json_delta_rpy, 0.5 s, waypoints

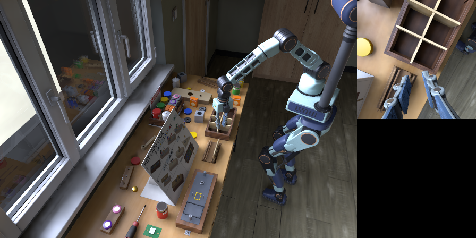R 360 469 134, 0 -1 -100, -54 -84 1, 26. Base. Camera -166 1540 1214, 46 -59 -66, -80 -59 -3

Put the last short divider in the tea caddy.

{"arm": {"position": {"x": -33.0, "y": 102.3, "z": -5.2}, "rotation": {"roll": 0.2, "pitch": -0.4, "yaw": -33.9}}}
